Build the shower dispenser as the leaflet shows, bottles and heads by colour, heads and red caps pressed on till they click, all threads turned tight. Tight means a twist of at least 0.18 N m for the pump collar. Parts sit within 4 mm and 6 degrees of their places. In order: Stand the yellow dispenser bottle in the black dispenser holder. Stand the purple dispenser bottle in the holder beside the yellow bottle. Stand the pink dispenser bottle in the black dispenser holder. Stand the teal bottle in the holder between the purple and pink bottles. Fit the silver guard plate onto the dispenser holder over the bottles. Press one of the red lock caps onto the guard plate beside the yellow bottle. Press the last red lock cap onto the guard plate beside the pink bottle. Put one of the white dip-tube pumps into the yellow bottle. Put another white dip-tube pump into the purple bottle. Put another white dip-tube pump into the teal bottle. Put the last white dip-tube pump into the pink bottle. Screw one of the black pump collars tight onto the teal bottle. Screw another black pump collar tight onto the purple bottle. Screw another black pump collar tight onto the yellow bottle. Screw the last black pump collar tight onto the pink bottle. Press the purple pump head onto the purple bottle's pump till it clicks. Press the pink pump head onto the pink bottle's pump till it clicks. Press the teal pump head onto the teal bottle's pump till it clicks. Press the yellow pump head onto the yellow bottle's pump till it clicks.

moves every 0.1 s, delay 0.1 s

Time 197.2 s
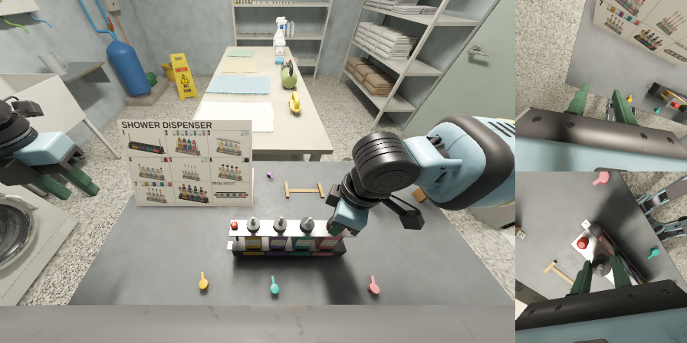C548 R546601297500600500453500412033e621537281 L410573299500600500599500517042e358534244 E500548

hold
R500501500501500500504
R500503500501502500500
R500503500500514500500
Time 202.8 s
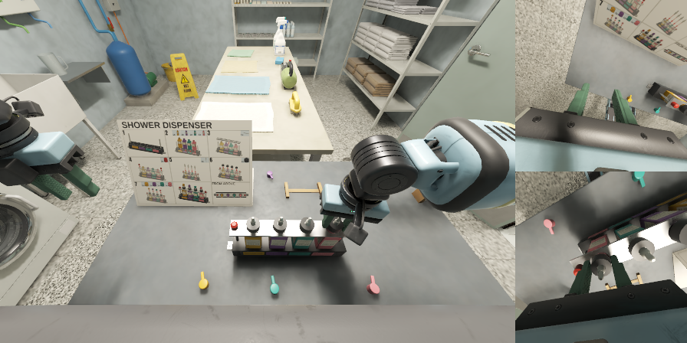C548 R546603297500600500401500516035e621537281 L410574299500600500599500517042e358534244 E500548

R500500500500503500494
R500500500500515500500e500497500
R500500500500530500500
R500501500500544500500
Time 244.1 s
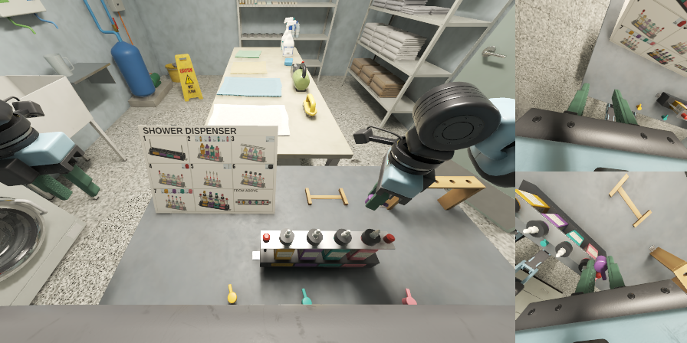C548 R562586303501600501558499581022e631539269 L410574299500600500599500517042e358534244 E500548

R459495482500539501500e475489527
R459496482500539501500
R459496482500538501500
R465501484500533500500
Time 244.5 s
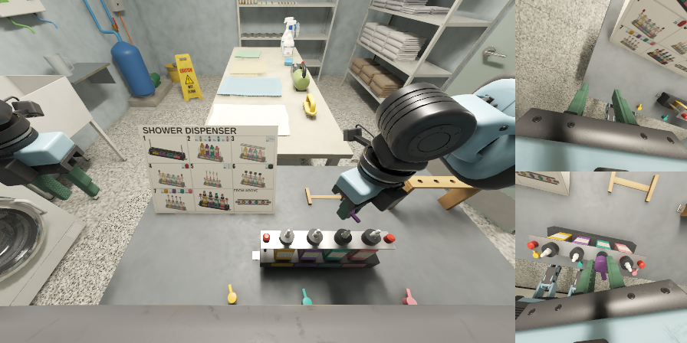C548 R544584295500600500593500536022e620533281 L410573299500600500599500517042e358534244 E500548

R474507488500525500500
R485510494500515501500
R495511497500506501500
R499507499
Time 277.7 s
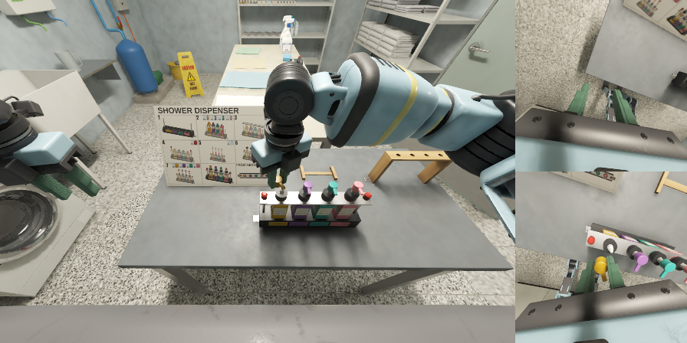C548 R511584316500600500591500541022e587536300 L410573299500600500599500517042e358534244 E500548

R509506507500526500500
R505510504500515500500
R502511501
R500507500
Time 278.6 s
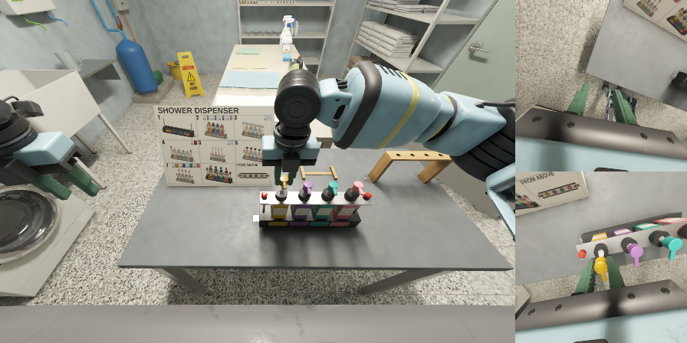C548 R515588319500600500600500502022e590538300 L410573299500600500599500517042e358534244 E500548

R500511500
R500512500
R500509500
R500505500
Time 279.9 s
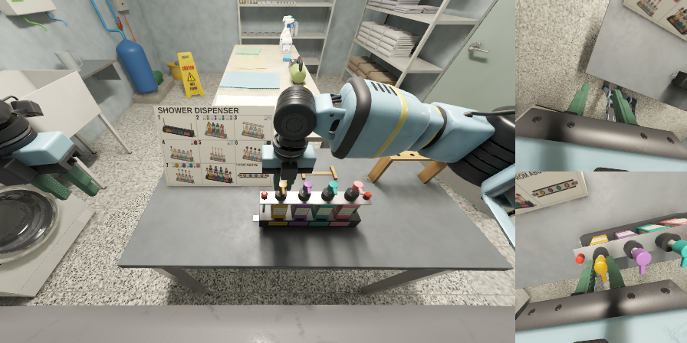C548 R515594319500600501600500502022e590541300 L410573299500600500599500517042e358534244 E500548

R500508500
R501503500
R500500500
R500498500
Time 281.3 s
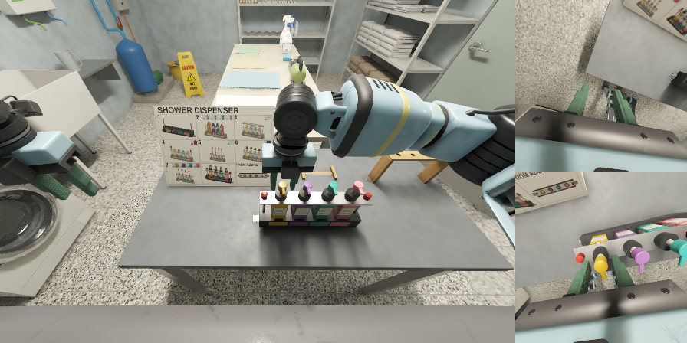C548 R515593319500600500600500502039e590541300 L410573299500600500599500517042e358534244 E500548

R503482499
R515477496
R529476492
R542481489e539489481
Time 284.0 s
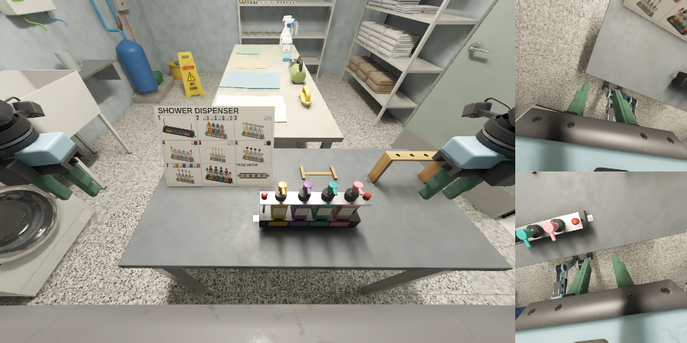C548 R590574302500600500600500502039e642539248 L410574299500600500599500517042e358534244 E500548

done
